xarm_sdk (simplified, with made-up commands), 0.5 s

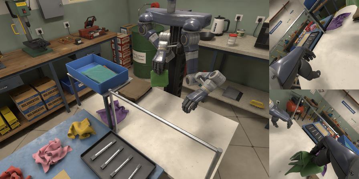R 371 186 308, 13 6 -99, 91 39 15, 7, tips 5 29 124, 21 47 125, 4 54 129, -13 50 123, -28 49 110. L 414 444 171, 23 0 -97, -87 45 -20, 50, tips 15 -14 124, 21 -79 125, 4 -80 125, -12 -80 122, -28 -82 110. Base. Camera 1129 740 845, -55 -59 -58, -71 70 -5
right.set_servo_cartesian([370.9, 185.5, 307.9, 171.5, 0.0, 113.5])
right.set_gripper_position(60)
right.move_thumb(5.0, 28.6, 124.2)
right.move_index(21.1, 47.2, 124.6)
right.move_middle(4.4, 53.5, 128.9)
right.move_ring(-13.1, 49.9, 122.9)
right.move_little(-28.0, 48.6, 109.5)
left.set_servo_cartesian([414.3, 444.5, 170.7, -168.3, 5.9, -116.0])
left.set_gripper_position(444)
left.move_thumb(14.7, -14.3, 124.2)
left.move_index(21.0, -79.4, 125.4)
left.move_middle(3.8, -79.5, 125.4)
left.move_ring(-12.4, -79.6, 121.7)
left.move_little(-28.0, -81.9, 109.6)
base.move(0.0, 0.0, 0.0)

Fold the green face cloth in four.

right.set_servo_cartesian([348.5, 193.9, 198.5, 174.7, 0.2, 113.6])
right.set_gripper_position(0)
right.move_thumb(19.4, 74.4, 102.4)
right.move_index(18.1, 26.3, 113.4)
right.move_middle(5.2, 34.8, 118.2)
right.move_ring(-11.0, 42.8, 119.2)
right.move_little(-27.9, 48.5, 109.5)
left.set_servo_cartesian([414.5, 444.4, 171.0, -168.3, 5.9, -116.0])
left.move_thumb(14.8, -14.3, 124.2)
left.move_index(21.0, -79.6, 125.4)
left.move_middle(3.8, -79.6, 125.3)
left.move_ring(-12.4, -79.1, 121.6)
left.move_little(-27.9, -81.9, 109.6)
base.move(0.1, 0.1, 0.0)
